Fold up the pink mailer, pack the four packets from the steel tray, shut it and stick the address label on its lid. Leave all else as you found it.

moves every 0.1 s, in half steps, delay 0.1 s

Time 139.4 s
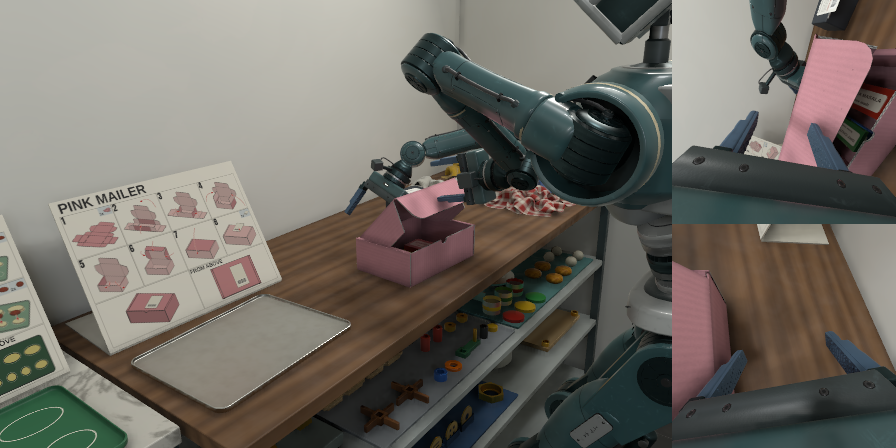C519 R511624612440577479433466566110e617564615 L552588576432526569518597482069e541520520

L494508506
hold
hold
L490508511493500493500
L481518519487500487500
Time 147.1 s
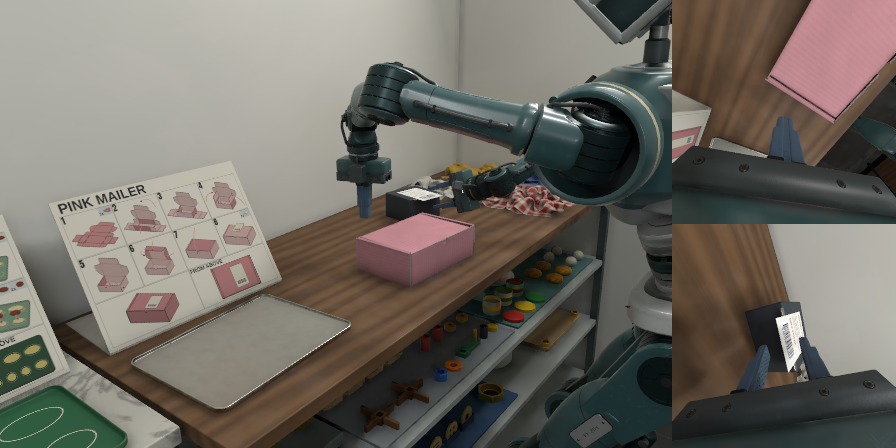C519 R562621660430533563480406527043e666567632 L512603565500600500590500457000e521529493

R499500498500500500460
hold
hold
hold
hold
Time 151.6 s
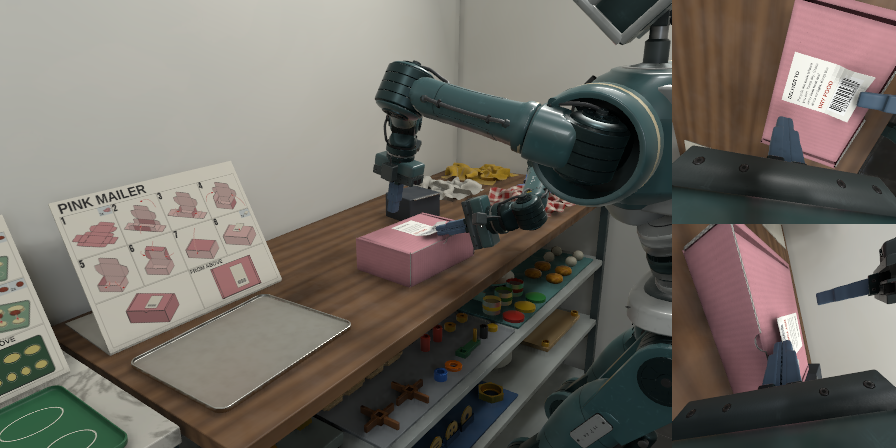C519 R554618581421533551476406524000e632582618 L531608590486598514570520431000e529530510

L539550540
L521546522
L507542507
R500500500500500500514 L504538502
R500494500 L500524500
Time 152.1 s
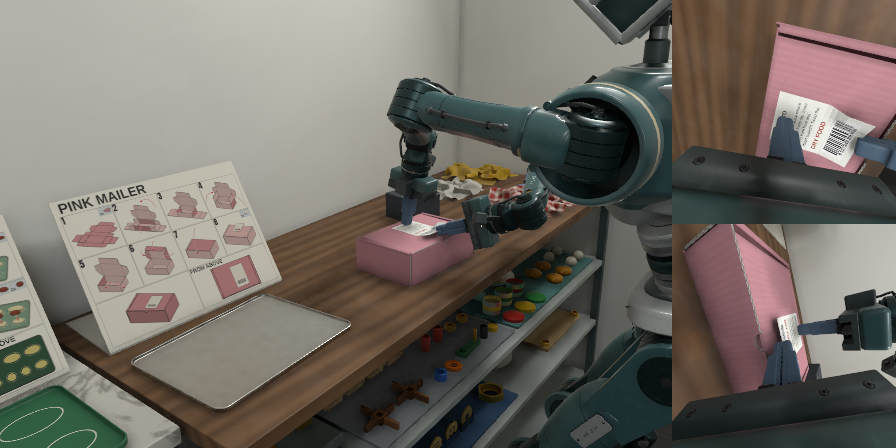C519 R554618581421533551476406524000e632581618 L538620597486598515569521430000e534538520

R500490500 L500516500
hold
R504498495
R510498489
R517496482
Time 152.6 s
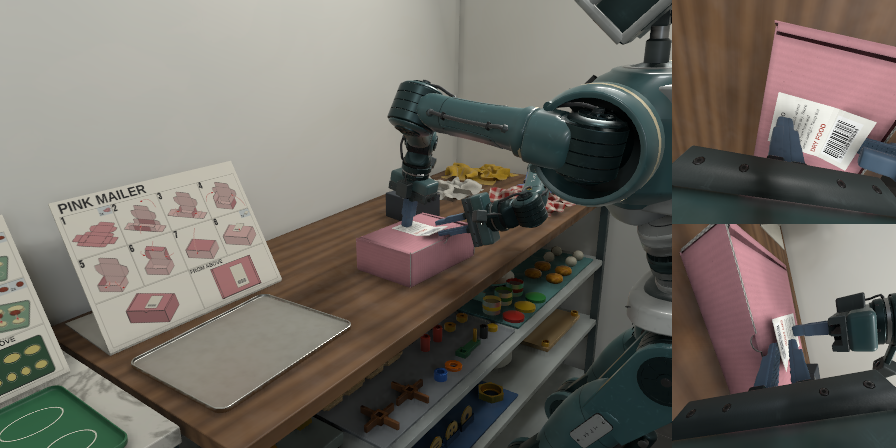C519 R555616581421533551476406523014e631581618 L538620597485598515569521430000e534539520

R525490475
R534484474497502499536 L500512500
R548468501488506491500e516488514 L502492499
R559454534481512484500 L506472494e499474494
R565444551477514482500 L524468478e495460484
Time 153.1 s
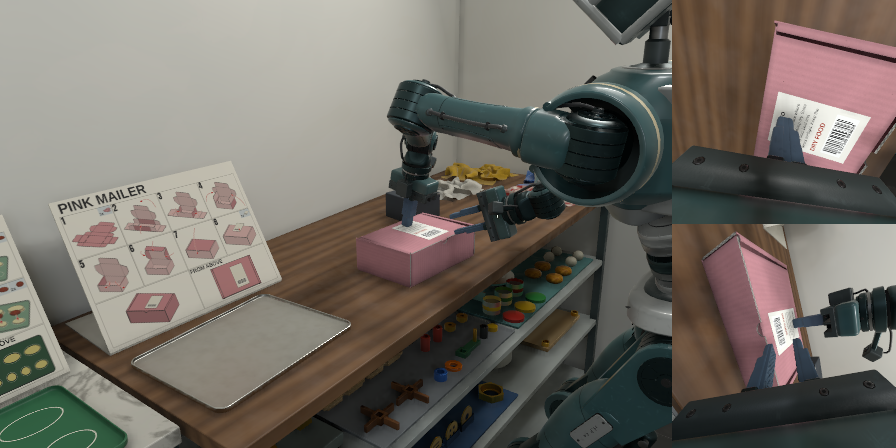C519 R564611578423539551473408529030e632582618 L538619597486598515569520430000e534539520

R567444550475514483500 L541480460
R550458539482512486500 L534506464
R529474524489508490500 L514522482
R512490511494504494500 L504532495
R503496505 L502530499
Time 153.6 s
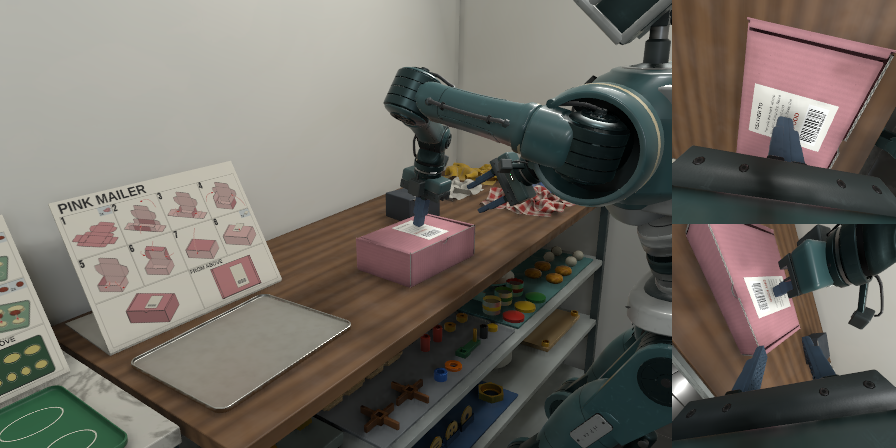C519 R576601587434556550465418546050e645573627 L544618590485598515569521431000e533533517

L500520500
L500508500
L502490499
L506470494
L525466475e499464487
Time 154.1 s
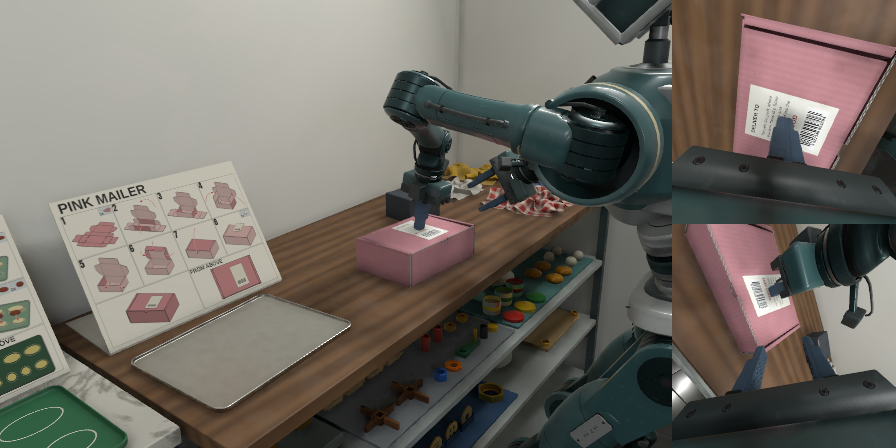C519 R577601588435557550465419547050e646573627 L545619590486598515569520430000e533534517

L541480460e498464485
L535506466e500480493
L517522485e501502502
L504532495
L502532499
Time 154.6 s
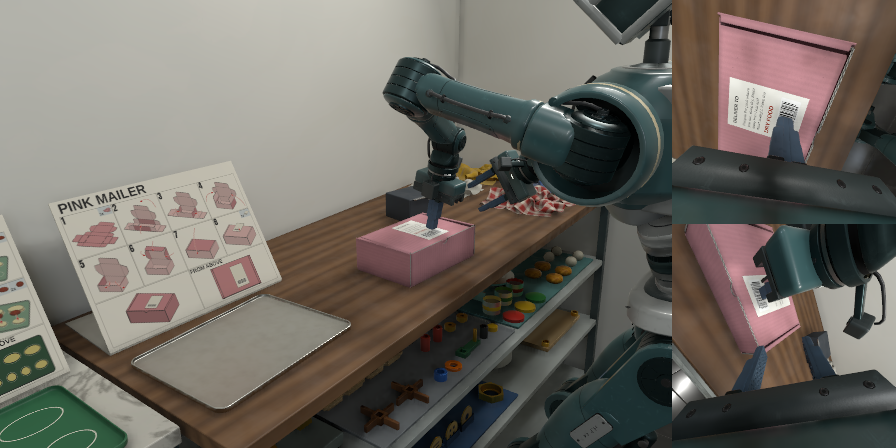C519 R577601588435557550465419547050e646573627 L551618584486598515569521431000e533529515

L500520500
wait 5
R498502501
hold
hold
hold
L499480498500500500540
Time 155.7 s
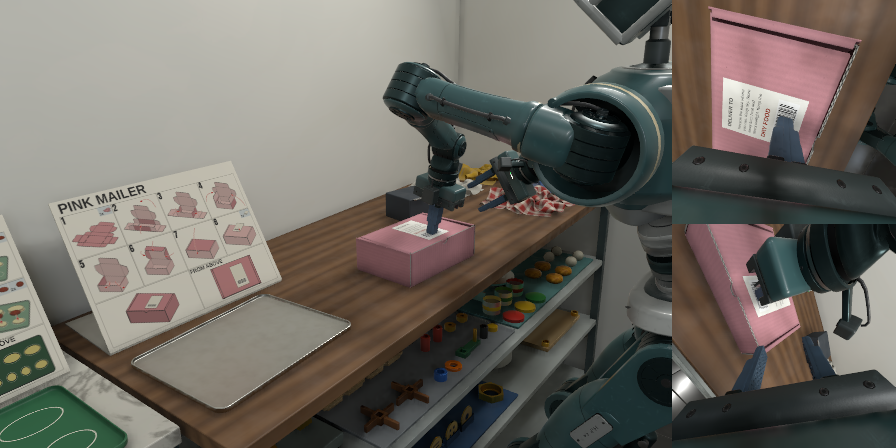C519 R576601588435557550465419547050e646573627 L551620584486598515569521431000e532531516

L496450493499498498540
L482430476497492495540
R500498500 L470430455492486491538
L459430441490480487500e473462434
L453430432489478486500e475464429
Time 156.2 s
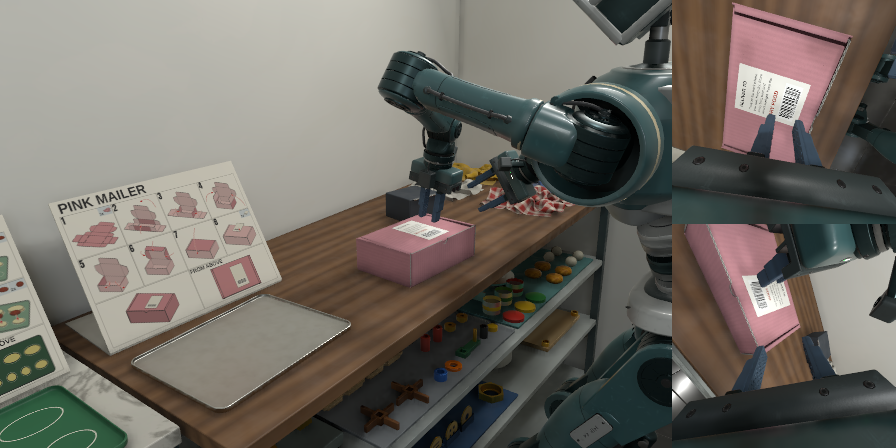C519 R576601588435557550465419547050e646573627 L548609579488599512573517434030e529525508

L451430429488476484500e476470423
L455436431488478484500e479478428
L465450447491484489500
L480470468494490494500
L492488486
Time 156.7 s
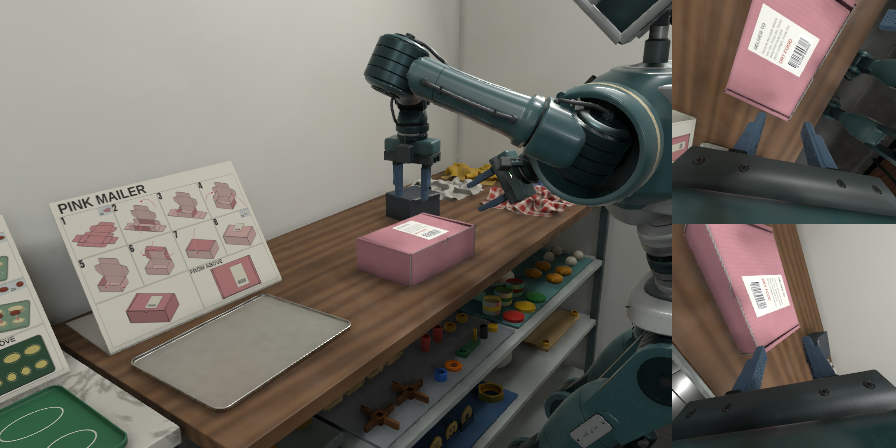C519 R576601588435557550465419547050e646573627 L537592562499600502585502448050e524518490

hold
hold
L500500500
hold
hold
